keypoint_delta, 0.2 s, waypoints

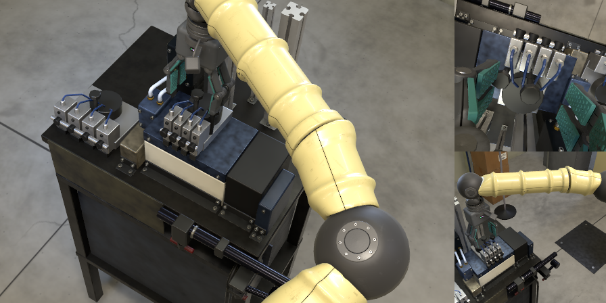R 3 902 794, -6 100 -8, -86 -1 52, 80. Camera 1140, 5 81 59, 100 -6 0

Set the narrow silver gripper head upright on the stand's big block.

R492442487501501500501501500
